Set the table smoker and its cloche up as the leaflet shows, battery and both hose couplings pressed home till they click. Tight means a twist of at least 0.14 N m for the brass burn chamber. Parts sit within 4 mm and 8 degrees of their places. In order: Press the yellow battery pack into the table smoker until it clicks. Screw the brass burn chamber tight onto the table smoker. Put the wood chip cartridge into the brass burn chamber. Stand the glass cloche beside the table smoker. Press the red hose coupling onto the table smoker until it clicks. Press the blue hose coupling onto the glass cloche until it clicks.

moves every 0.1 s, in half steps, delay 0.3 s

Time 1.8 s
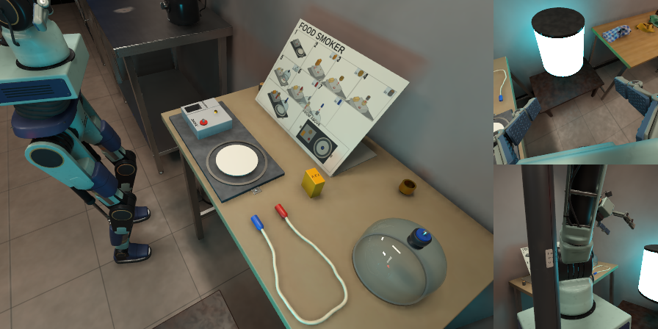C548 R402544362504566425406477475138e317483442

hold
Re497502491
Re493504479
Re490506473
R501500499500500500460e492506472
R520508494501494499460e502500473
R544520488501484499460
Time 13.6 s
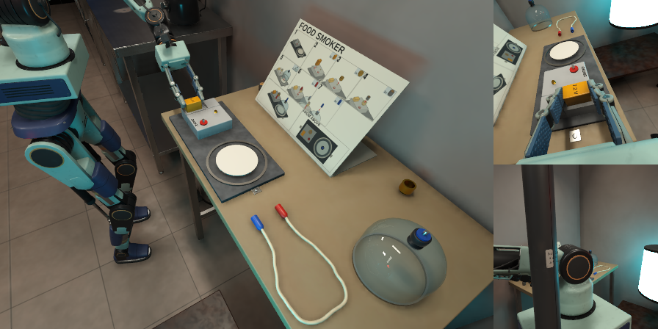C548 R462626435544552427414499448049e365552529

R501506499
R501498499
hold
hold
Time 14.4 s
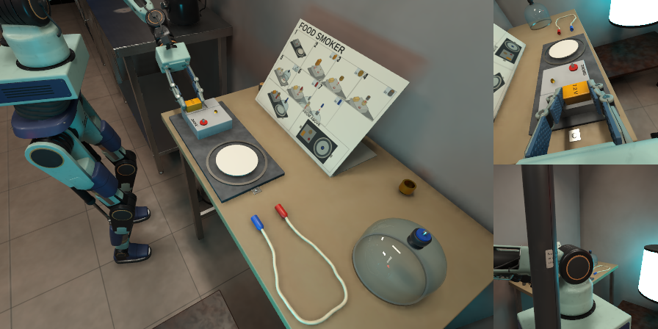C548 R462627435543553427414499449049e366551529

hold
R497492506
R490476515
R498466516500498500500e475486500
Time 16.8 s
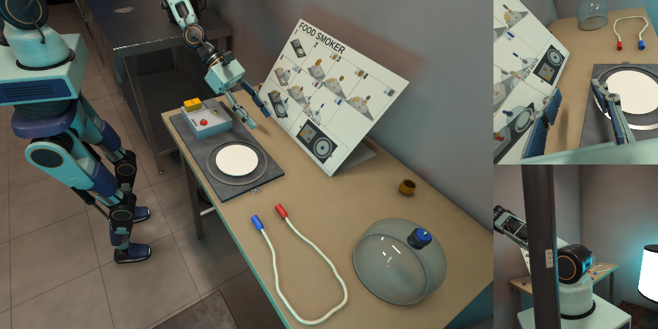C548 R514623411566555449440499420062e422527495

B500493503
B499489505
B499486506
B499483508
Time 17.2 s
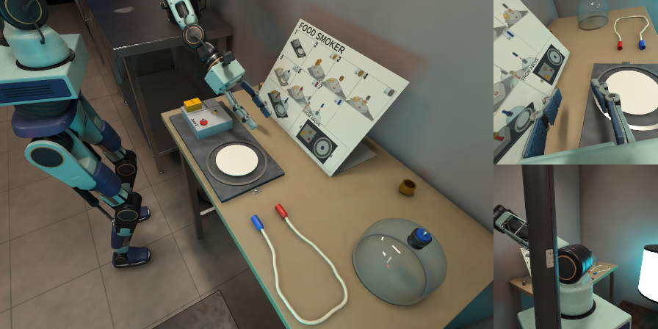C548 R515623411566555450440499420062e422527493

B499479510
B499476511
B498474512
B498471513
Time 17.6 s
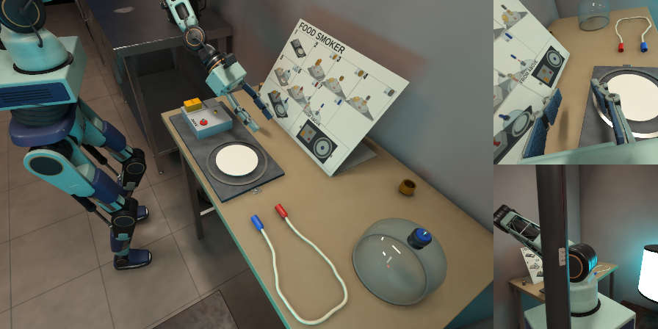C548 R516623408567555451442499419062e422527488

B498468515
B499466515
B499465516
B498464517
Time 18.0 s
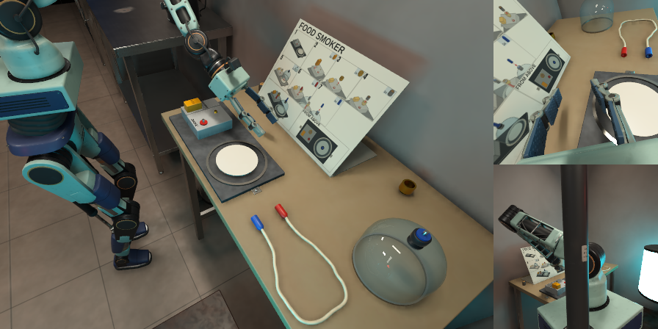C548 R520623402569555454445499417062e423527478

B498463518
B498462518
B498461517
B498461517
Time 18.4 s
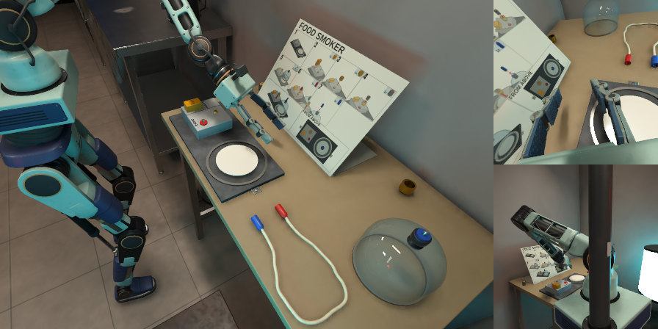C548 R525623396571556457449499414062e424527466

B498462517
B498463517
B498464517
B499466516
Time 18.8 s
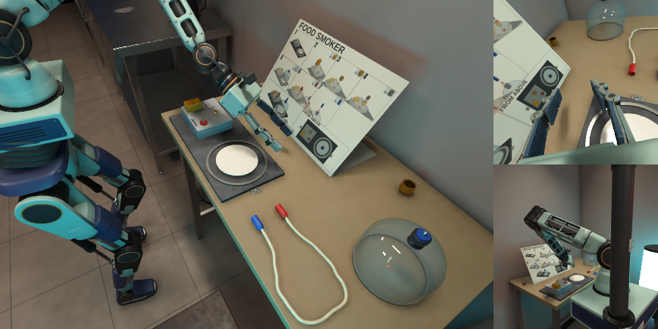C548 R531623388574556461454499411062e426527453

B499467515
B498468515
B498471514
B499475512
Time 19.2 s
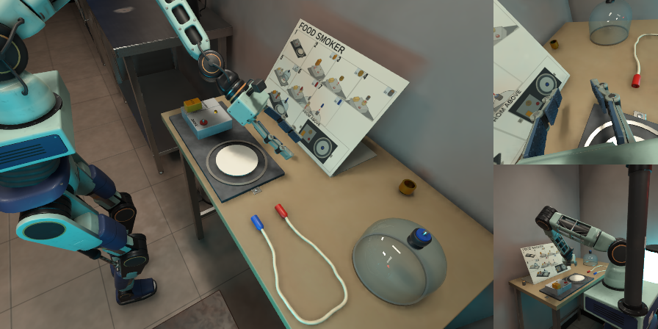C548 R536623382575555465458499409062e429527442

B499477511
B499479509
B499482508
B499486506
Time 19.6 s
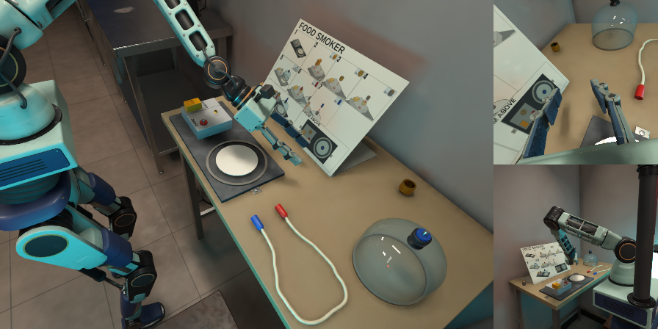C548 R541623378577556468462499407062e431527434

B499490505
B499494503
hold
hold
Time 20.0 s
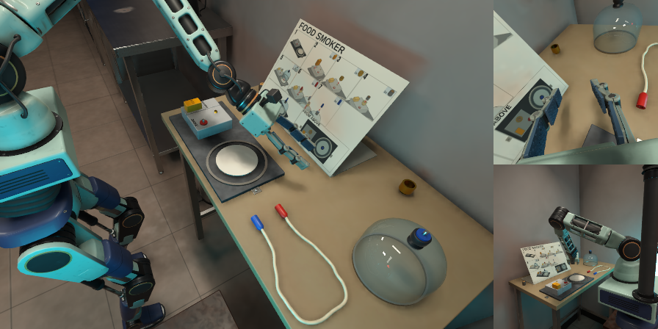C548 R544623375577556470464499407062e432527429

R520496483500496500500
R544492465500492500500
R565490452501488501500
R578490451501484501500
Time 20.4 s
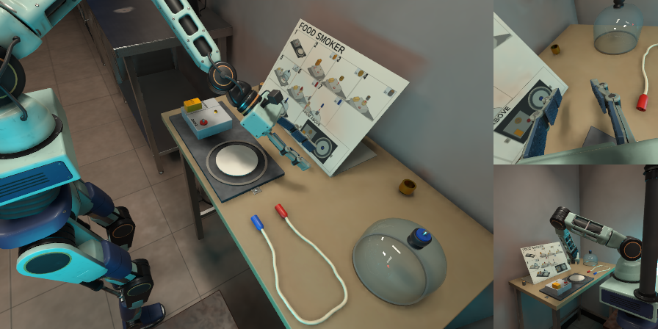C548 R545623374578556470465499406062e434526427

R588492455500482500500
R594496461500482500500
R596500472501482501500
R599504481501482501500
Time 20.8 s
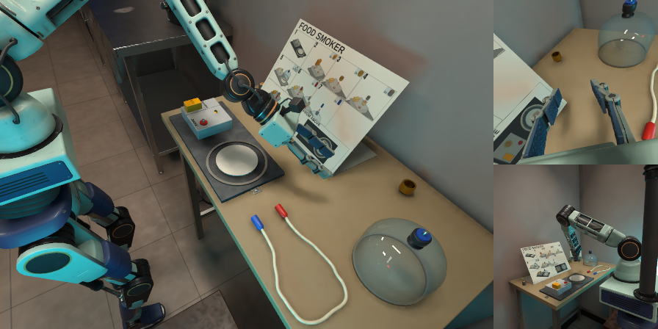C548 R559621364580556478474499404062e450522410

R599510495501482501500
R599514504503482500500
R589516511501482499500
R578516516500484500500
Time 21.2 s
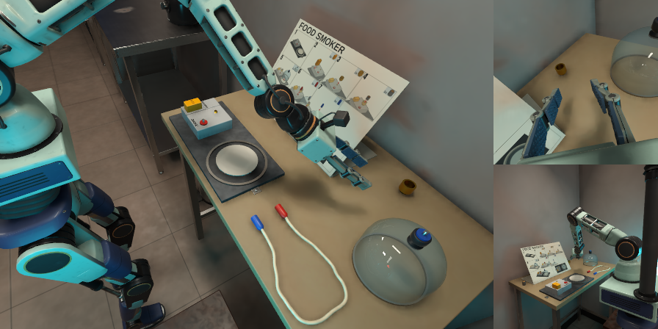C548 R581622359581557488486499401062e464526390

R563514519500488500500
R547510513501492499500
R525506509
hold
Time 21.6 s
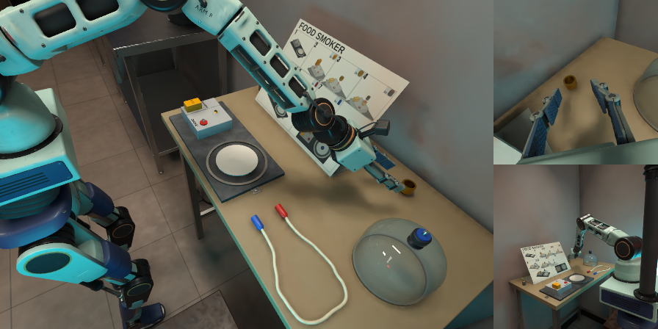C548 R600626362582558498498499400062e473535373

hold
hold
R513520504
R525538506
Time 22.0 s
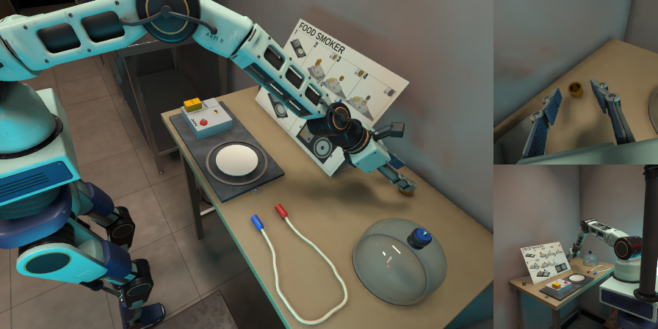C548 R604627363582557500501500400062e474538369

R532548504
R532542504
R525536503
R518524499
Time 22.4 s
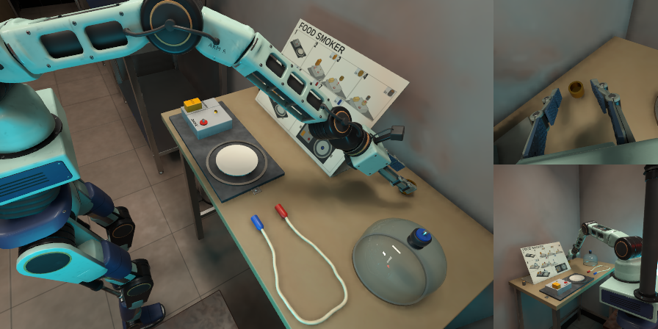C548 R608632364582558500501500400062e476547365

R511510497
hold
hold
hold
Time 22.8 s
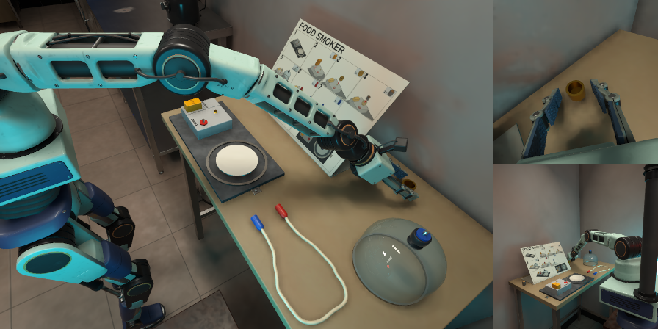C548 R613639365582557501501500400062e478558360

R500500500500500500462
hold
hold
hold
